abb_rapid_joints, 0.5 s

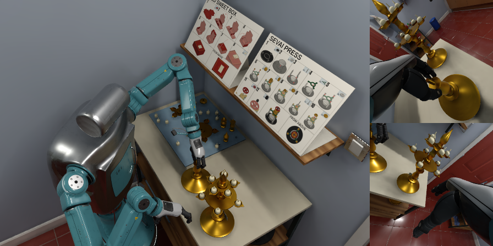R joints 67 45 -30 129 66 -103 34, 461 -194 248, 0 0 -100, 90 43 0, 96, tips 15 -12 123, 21 106 124, 4 106 125. L joints 141 51 -142 129 73 -28 40, 449 169 153, 0 0 -100, -71 70 0, 34, tips 15 -22 125, 24 -71 126, 6 -71 125. Torso joints 245. Base. Camera 697 -719 1347, -23 67 -71, 95 32 -1
T_ROB_R: MoveAbsJ [66.8,44.9,-29.8,129.4,65.6,-102.7,34.5], vmax, fine, tool0;
T_ROB_R: g_MoveTo 96.0;
T_ROB_R: Set_thumb [15.0,-12.0,123.1];
T_ROB_R: Set_index [21.2,105.6,124.2];
T_ROB_R: Set_middle [4.1,106.3,125.3];
T_ROB_L: MoveAbsJ [141.0,51.0,-142.1,129.3,72.8,-28.2,39.6], vmax, fine, tool0;
T_ROB_L: g_MoveTo 33.6;
T_ROB_L: Set_thumb [15.1,-22.2,124.5];
T_ROB_L: Set_index [23.8,-70.6,125.9];
T_ROB_L: Set_middle [5.9,-71.0,125.1];
Set_torso [244.9];
Set_base [0.0,0.0,0.0];

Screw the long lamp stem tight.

T_ROB_R: MoveAbsJ [66.9,44.9,-29.8,129.3,65.6,-102.7,34.5], vmax, fine, tool0;
T_ROB_L: MoveAbsJ [131.6,55.5,-131.2,121.8,102.2,-32.3,-7.7], vmax, fine, tool0;
T_ROB_L: g_MoveTo 14.6;
T_ROB_L: Set_thumb [15.8,-35.7,122.1];
T_ROB_L: Set_index [23.1,-60.9,124.3];
T_ROB_L: Set_middle [5.9,-64.9,124.1];
